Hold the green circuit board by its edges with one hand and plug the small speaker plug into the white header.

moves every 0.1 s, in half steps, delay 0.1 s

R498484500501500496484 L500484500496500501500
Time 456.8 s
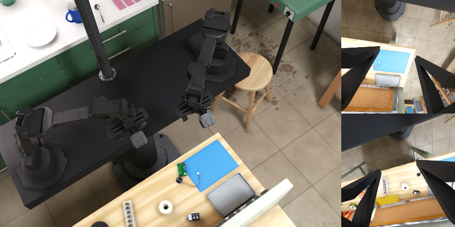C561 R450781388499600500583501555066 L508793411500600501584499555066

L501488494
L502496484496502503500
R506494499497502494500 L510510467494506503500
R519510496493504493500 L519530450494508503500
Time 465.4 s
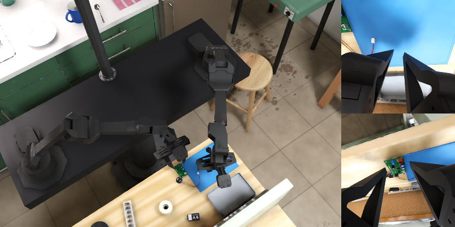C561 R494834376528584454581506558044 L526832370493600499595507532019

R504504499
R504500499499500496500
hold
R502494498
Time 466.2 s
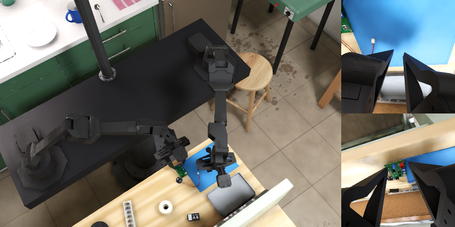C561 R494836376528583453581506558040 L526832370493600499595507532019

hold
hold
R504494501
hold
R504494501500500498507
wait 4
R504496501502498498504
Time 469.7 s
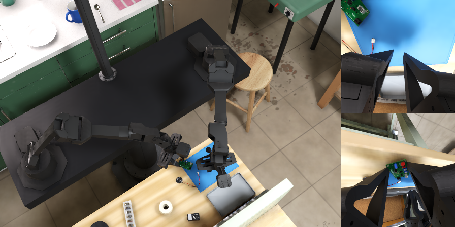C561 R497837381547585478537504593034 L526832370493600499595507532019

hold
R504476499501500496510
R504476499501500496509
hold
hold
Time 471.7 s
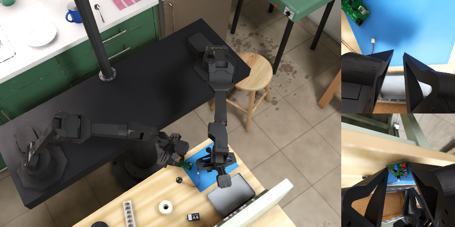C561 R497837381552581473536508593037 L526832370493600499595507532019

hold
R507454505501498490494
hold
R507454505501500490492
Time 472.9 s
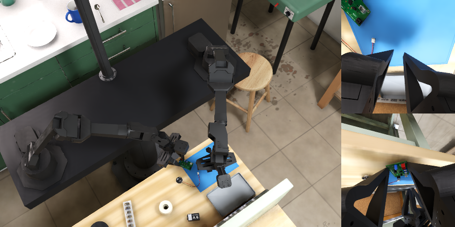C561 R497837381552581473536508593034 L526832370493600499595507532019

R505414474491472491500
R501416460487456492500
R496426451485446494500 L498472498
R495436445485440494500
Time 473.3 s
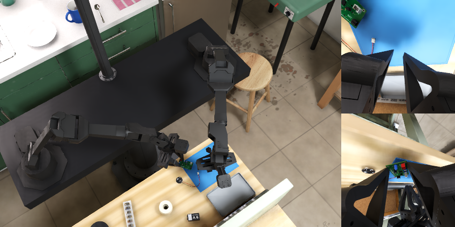C561 R497834379553581476524513596034 L526832370493600499595507532019

R495440443484436496500 L496474497
R491442442484436496500 L492482499498500500500
R489444442484436498500 L482492500500500500500
R490452440484436498500 L466500496502502500500
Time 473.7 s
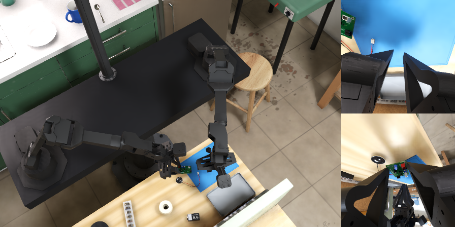C561 R495833371556582488487522597034 L526832370493600500595507532019

R492464440484436500500 L451508488
R490468440486438500500 L438508482
R491468444488442500500 L432504479498502502500
R494470453490454499500 L440498482498502502500
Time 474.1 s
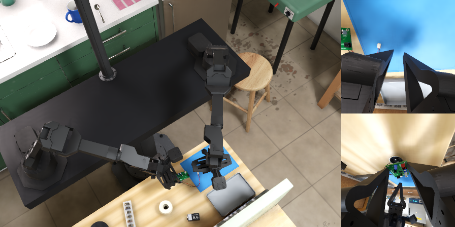C561 R492833363554584501452530583034 L521835370493600502595506532019

R499476464494466499500 L453494488
L471490492
R506482489
hold
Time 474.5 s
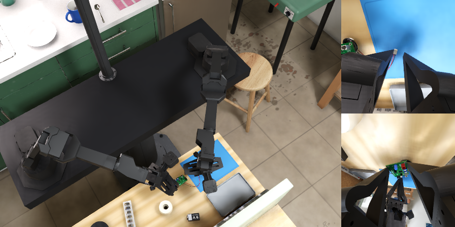C561 R490831357551585509435532569034 L514837368493600503595506531019

hold
L499486492496500501500
L501486490496500503495
R507482495 L502488486494500503500
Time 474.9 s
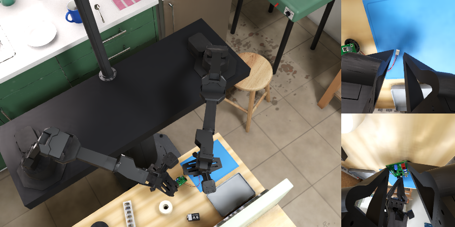C561 R490831357551585510434532568034 L513837368493600503595506531019

L502488482493500505500
L502490484
R506482497499500496500 L500490486
hold
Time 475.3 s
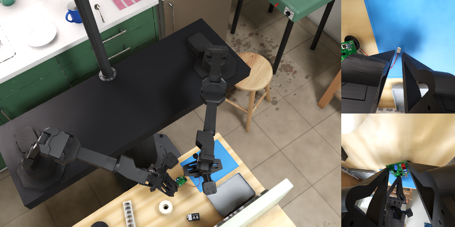C561 R490831357551585510434532568034 L513838366491600501595508531014

hold
hold
L501484494496500501486
hold
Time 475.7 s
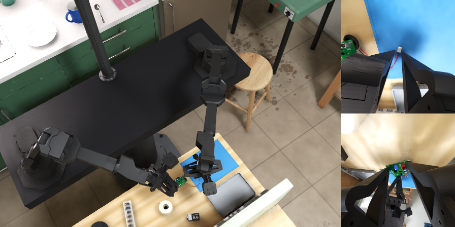C561 R490831357551585510434532568034 L513838366491600501595509531014

hold
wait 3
L501460494492500501500
L503440494490504503500
L500430500481514506500
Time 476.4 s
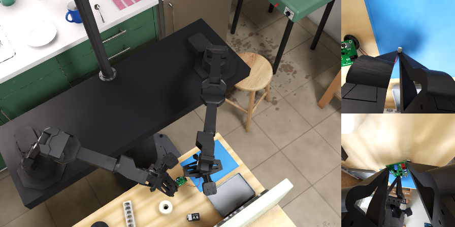C561 R490831357551585510434532568034 L513838366491600501595509531005

L499422506474528511500
L497418508464542515500
L497416510457552519500
L496422512453556520500
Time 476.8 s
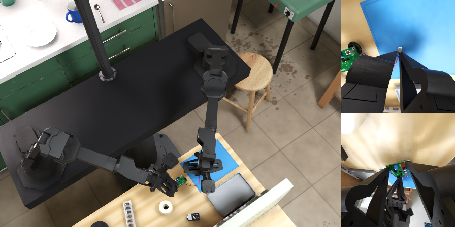C561 R490831357551585510434532568034 L513837367487599498597513518005

L494426511453558522500
L494428513453558522500
L494432513453558522500
L496432512453558522500
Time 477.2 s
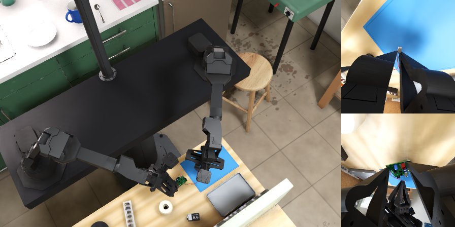C561 R490831357551585510434532568034 L512834370473595486595524482005

L494432511453558522500
L494434511455556522500
L494436513457554521500
L494440511463544517500
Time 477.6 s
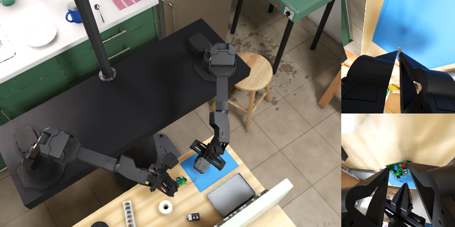C561 R490831357551585510434532568034 L511832373457588480580527447005

L495442507470532514500
L497444504
L498444500
hold
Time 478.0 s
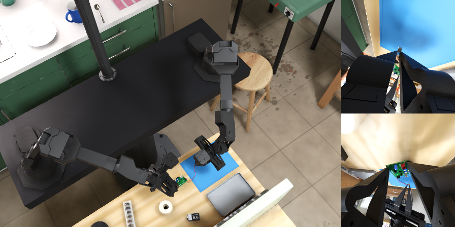C561 R490831357551585510434532568034 L510832376446582480565525428005

hold
hold
hold
R513482496499498496500 L500444498486508502500
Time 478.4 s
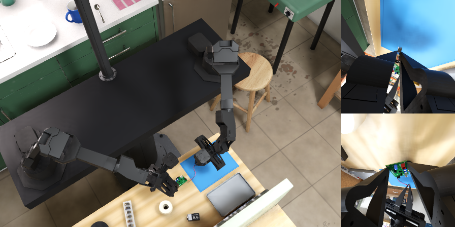C561 R490831357551585510434532568034 L510831376445581480565525428005

R523484495498496498500 L502446502483514504500
R538484489498490498500 L502460512479528509500
R552484485496484497500 L502474518474540515500
R561484482496480497500 L499476522469550518500
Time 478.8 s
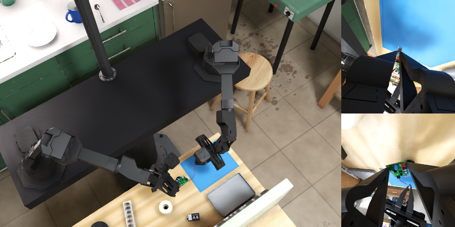C561 R492831356551586511432532567034 L510831377443580481559524423005

R567482482496478497500 L497476522467556522500
R565484494495472495500 L497478520467558522500
R563486510493468493500 L497480520467560524500
R559488528489462489500 L498478518465560524500
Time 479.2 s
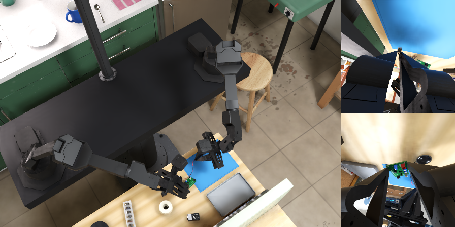C561 R501832354549586515425532557034 L509830381431572487532514406005

R557488544488458484500 L498474518465560524500
R555484556486456480500 L498478518467554522500
R553480561487456474500 L498480514471546518500
R544464564486456470500 L499486506478534513500
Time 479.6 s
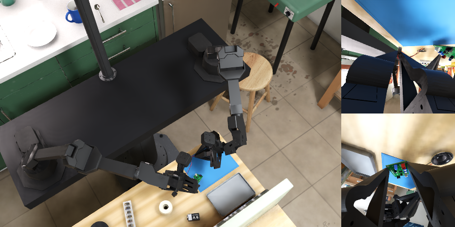C561 R509833359549585520416539538034 L509828385422562500499499400005

R534450567485458464500 L500490498485522510500
R524450564487462464500 L501492490491512507500
R513456558488468466500 L504492488496506503500
R510444546492478469500
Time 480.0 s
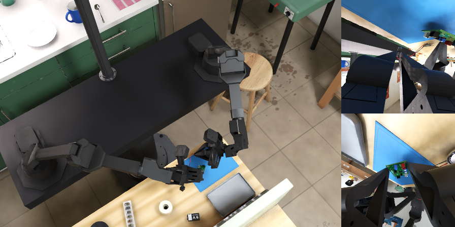C561 R513835368554580526416552515034 L509829386419558508484490402005

R509446538495484475500 L503488490
R509466525498492484500
R506488517499496492500
R502498512501498496500
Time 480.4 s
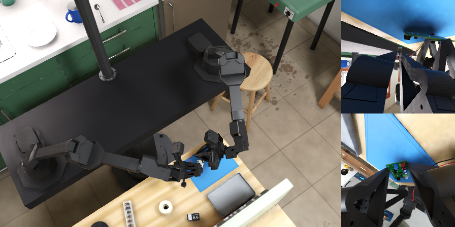C561 R514836373558576530420559505034 L509829385419557509482490402005

R501504510
R499506510
hold
L501486494
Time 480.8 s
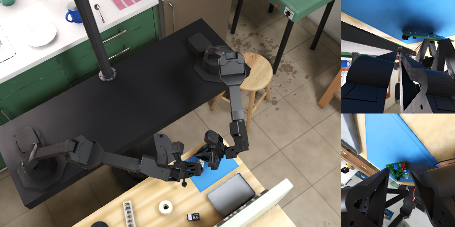C561 R514836374559574530421561504034 L509829385419557509482490402005

hold
hold
L503490490498498500500
L504492488498496498500
L506498487501494494500
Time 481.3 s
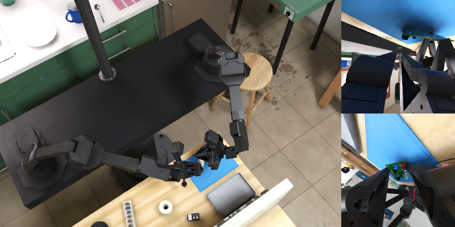C561 R514836374560574530421562504034 L509829385419557509482490402005

L506500485501494492500
L506502483501492492500
L505502480501492492500
L502500482501494494500
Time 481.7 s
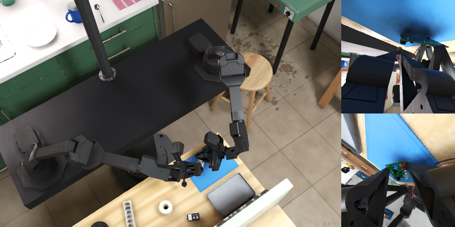C561 R514836374560574530421562504034 L510830384420560508485493401005

L500496484501494496500
hold
hold
hold
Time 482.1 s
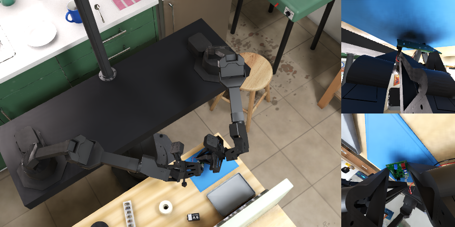C561 R514836374560574530421562504034 L511832383422562507488495401005

hold
L497488492496500499500
hold
L497488494
hold
hold
L495488493
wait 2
L497490496
